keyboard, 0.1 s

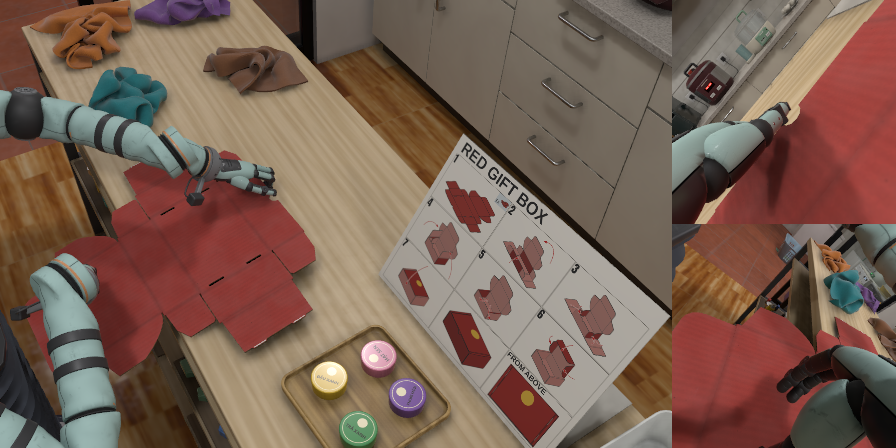R -410 1017 749, 0 100 0, -15 -1 99, 53, tips 12 6 104, 18 72 105, 4 72 105. L -162 1032 1017, 16 98 8, -89 18 -42, 0, tips 54 -80 67, 19 -68 88, 4 -71 93. Base. Camera 1897, 0 74 68, 100 0 0

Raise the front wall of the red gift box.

R> d16 r5 w8 q2
